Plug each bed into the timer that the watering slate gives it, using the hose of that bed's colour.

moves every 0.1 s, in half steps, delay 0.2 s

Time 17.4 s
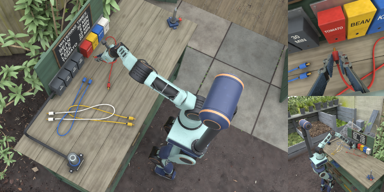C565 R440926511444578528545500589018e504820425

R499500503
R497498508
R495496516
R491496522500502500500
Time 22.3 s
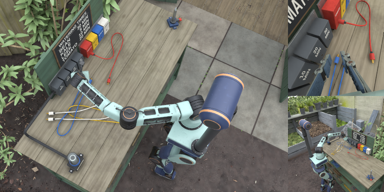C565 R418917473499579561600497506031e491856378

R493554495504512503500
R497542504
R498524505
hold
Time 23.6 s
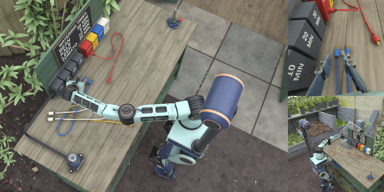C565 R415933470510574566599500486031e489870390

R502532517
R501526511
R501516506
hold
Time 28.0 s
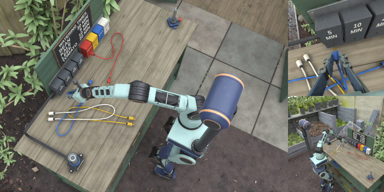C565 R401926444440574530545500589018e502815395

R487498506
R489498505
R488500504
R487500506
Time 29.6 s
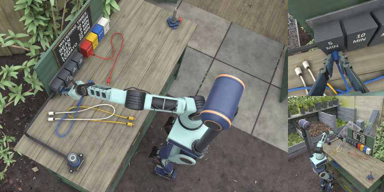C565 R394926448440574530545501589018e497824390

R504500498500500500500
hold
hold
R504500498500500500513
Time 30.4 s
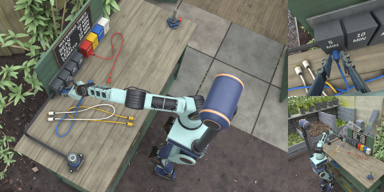C565 R395926448440575530545500589032e498823390

R507488496
R520476495
R537464498496508497500
R549460505493518495500
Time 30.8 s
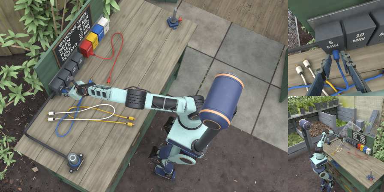C565 R396924447440575530545500589031e499821389

R548470512491532491500
R544484521488546488500
R537492522489556487500
R539496525492562488500
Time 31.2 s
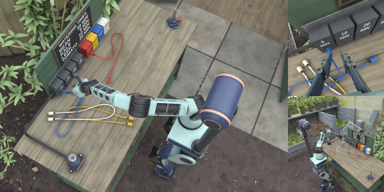C565 R406917449450579535560503580031e502818379

R537504526497564490500
R534512528501562493500e477588485
R531518527504560496500e479588497
R531522527508560498500
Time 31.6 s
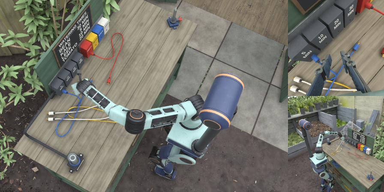C565 R414917454475584548589501545031e498835367

R528526526511560499500
R524528526515558499500
R520536523516550501500
R517540521515538504500
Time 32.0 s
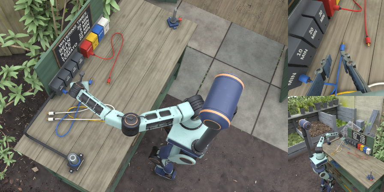C565 R421921460501581559600498501031e493853369

R513536518510524502500
R506530513503508501500
R502518508
hold
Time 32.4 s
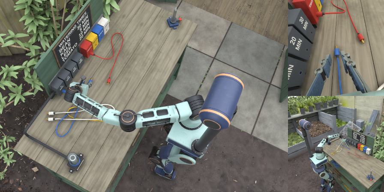C565 R424929464516575564597499476031e490866379

R500500500
hold
R500500500
R501504506
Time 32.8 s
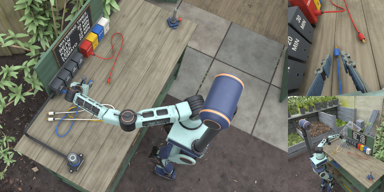C565 R424931465516575564597500476031e490867379

R505512515
R506522522500502500500
R507528523
R506534522
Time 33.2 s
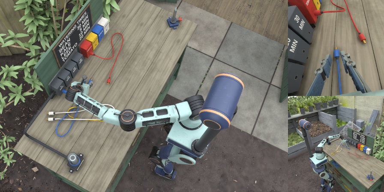C565 R425933467516575564597500476031e490867380

R505536515
R504530512e500522509
R503522510e501518506
R501512506e500510504
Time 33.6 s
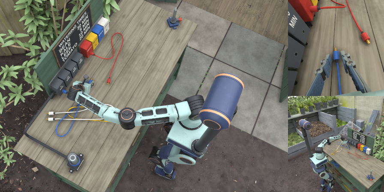C565 R426940471516575564597500476031e490871383

hold
hold
R499500498500500500469
hold
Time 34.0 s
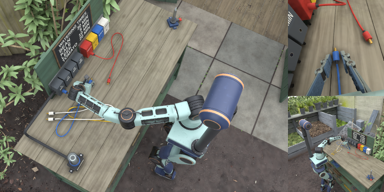C565 R426942472516575564597500476031e490874385

hold
hold
hold
hold
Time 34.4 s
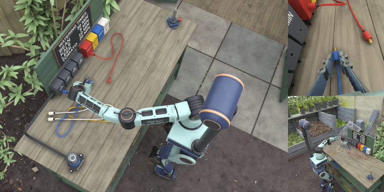C565 R426942472516575564597500476019e490874385

hold
hold
R500484500
R500464500
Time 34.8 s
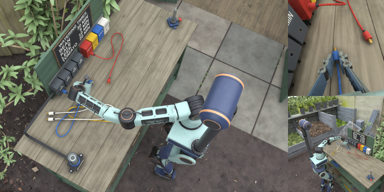C565 R426942472516575564597500476019e490874385

R503442501501498502500
R506424508500492500500
R515416526500478500500
R524418544500464500500e512432447
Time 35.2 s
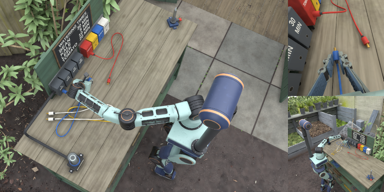C565 R426933472515576564597500477018e490869382

R535442561500456500500
R542466577502450499500
R548486583502448499500
R548494583502448499500
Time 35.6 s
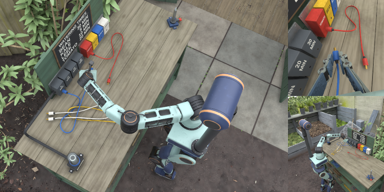C565 R432918483496576565600501505018e492854373

R542498571499456498500
R537498562499462498500
R530498557500464500500
R526498548500470500500e571408648
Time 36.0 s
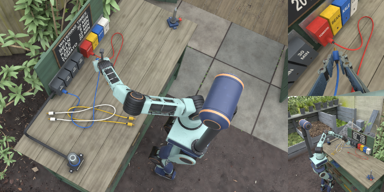C565 R442917500474576560592500540018e497827386

R519496539500474500500e577434638
R519500535499474498500
R519498538500474500500
R519498539498474501500
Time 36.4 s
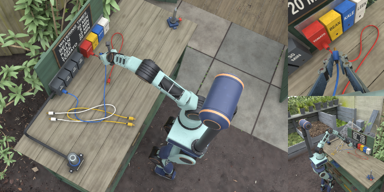C565 R447917510462575554581500558018e511806418

R521498543498472501500
R524502544498468501500
R527504551498468501500
R535510567498462501500
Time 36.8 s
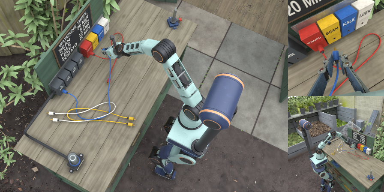C565 R452917519452575545568499573018e530802444

R538518582500460500500
R525530586501470502500e559572583
R508540576501482502500
R490540547
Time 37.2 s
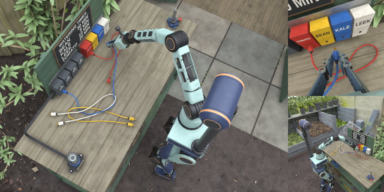C565 R459919535442576531546499589018e548809463

R483532524500498500500
R487518509
R494508505
hold
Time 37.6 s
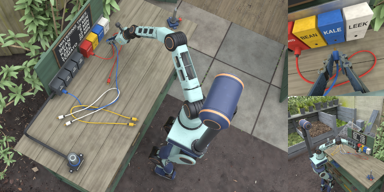C565 R457926544440575527541500591018e549822473

R500500500
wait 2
R496498504
R492496511
R488498512
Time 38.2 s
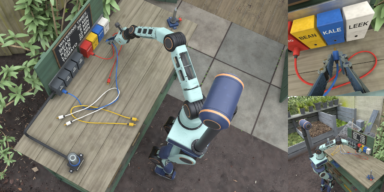C565 R457927545440575527541500591018e548824473

R486498512
R485498510
R487498509
R488500508
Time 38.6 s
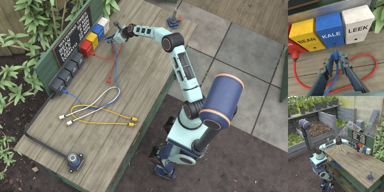C565 R454926547440575527541500591018e545826473

R490500507
R490500507
R487500506
R483500506
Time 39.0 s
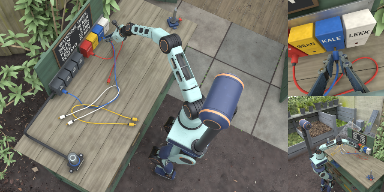C565 R452926549440575527541500591018e542828473

R478498509501500502500
R466498512503500505500
R461496512505500506500
R454496511506500508500
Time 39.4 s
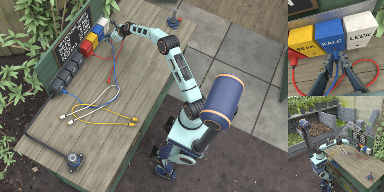C565 R449926550440576526541500591018e540830472

R451494513
R454494511504498509500
R458494510
R468496507504496507500
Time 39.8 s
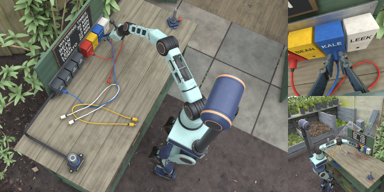C565 R448926551440575528542500591018e538832472

R482496504502496504500
R492498502501496502500
R501498497500498500500
R501498497
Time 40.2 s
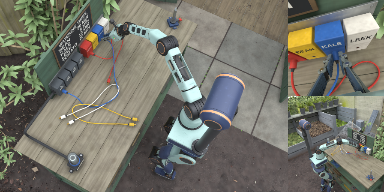C565 R448926551440575527542500591018e539831472

hold
hold
R501498497498498501513
hold
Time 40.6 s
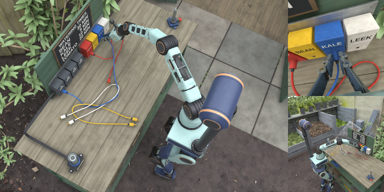C565 R448926551441576527542500591018e539830472

R502500499500498500500
hold
R504494498
R512482492
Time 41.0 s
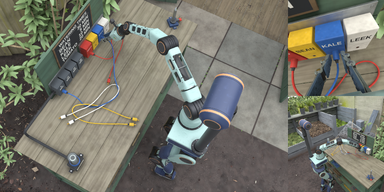C565 R449926550440576527541500591031e539831472

R519470480499498498500
R526460463500494496500
R528462448502482490500
R523472438502466481500
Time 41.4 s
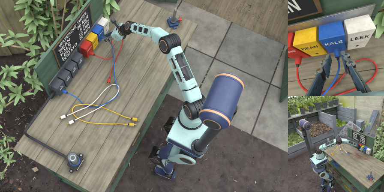C565 R452921547441576526540500592031e542826471

R514488437502454477500
R506498444501448475500
R505502446500444478500
R505504446499444480500
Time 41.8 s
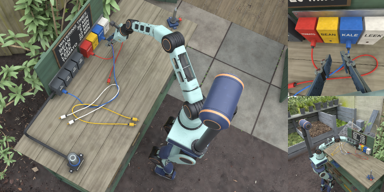C565 R456916534446583512513494599031e544816467

R504506445497442484500
R502506445496442488500
R502508445494442492500
R503506447490444494500
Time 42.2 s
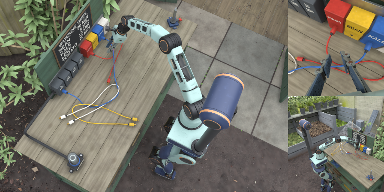C565 R457917522458590490469496595031e541820468

R503508447489442496500
R505510446489442501500
R504510445487444504500
R503512447486444507500
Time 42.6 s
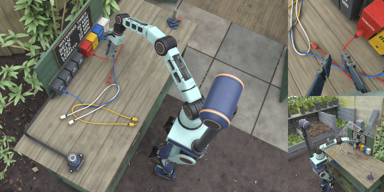C565 R458918511470590469432502573031e537829471

R503516447483446511500
R502520445481448512500
R501526444483456511500
R502536445487470509500
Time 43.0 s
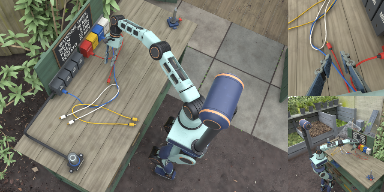C565 R458921499482584448408503538031e531843472

R500538455492482506500
R500532473
R498522487
R501508497
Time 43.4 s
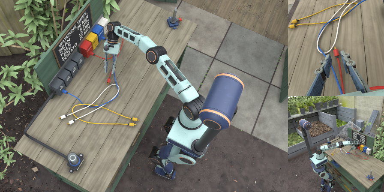C565 R458929488489578439402500518031e527853471

hold
hold
hold
R499506494
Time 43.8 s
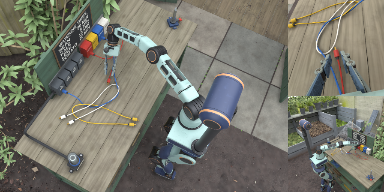C565 R459930487489578439402500518031e527852471

R498516487
R497526484
R497532484
R497534484
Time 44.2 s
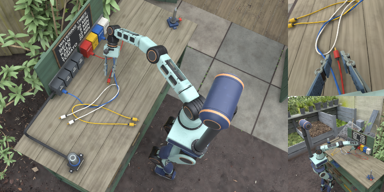C565 R458933485489578439402500518031e528852471

R497534486
R497528490
R499518494
R500510496
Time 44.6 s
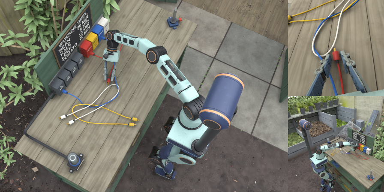C565 R458940482489578439402500518031e527853471

hold
hold
R500498500500500500469
hold
hold
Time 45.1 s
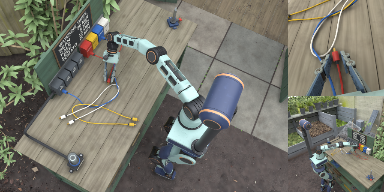C565 R457942481489578439402500518031e527854471

hold
hold
hold
hold
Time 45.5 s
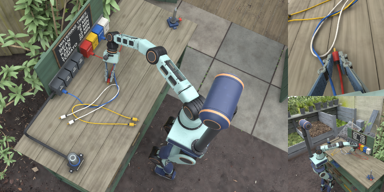C565 R457942481489578439402500518019e527854471

hold
R499486503
R499468503
R494448501501510502500
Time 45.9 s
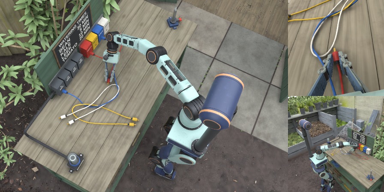C565 R457942481489578439402500518018e527854471

R488440499500522500500
R483440497500540500500
R479452495500552500500e547402497
R476458492498558501500e547402486
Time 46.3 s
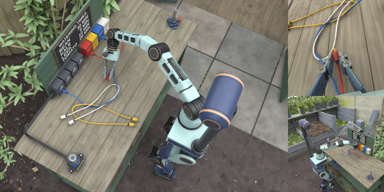C565 R456932482484579440404500526018e531844472

R471466490500560500500e540414482
R465474488500560500500e532424475
R463478485500560500500
R461482484500560500500
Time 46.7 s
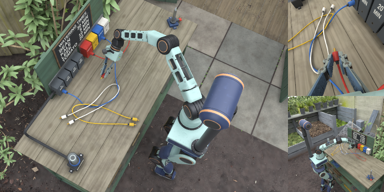C565 R451923480460578452423500564018e540824470

R461486484500558500500
R461492484500558500500
R460494486500560500500
R460498486502560499500
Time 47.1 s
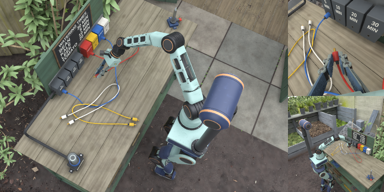C565 R442919476443578475459500591018e543810462

R458502487502560499500
R457506490502558499500
R456510493500558500500
R456516497500552500500
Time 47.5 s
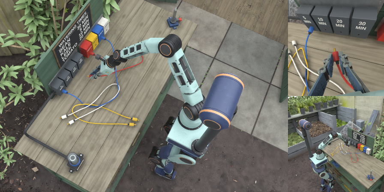C565 R433919473438578502504500600018e537803451

R453522501502544499500
R455522504502526499500
R463520507502510499500
R479516508
